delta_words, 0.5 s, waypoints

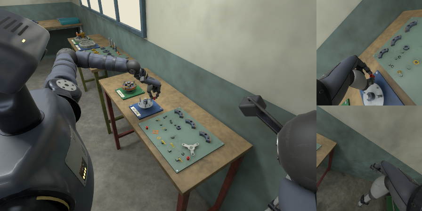R 239 316 142, 0 100 0, 95 0 30, 96, tips 15 -12 123, 21 106 124, 4 106 125, -13 107 122, -28 104 102. L -23 560 841, 0 100 0, -93 0 -36, 2, tips 15 -34 124, 16 -57 126, 6 -44 69, -10 -42 60, -22 -40 55. Base. Camera 672, 0 60 80, 100 0 0

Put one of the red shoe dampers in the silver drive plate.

R right 0 L left 45 down 24 away 79 ccw 1 close 2t500496500i500504499m500500500r500500500l500500500 B500500500
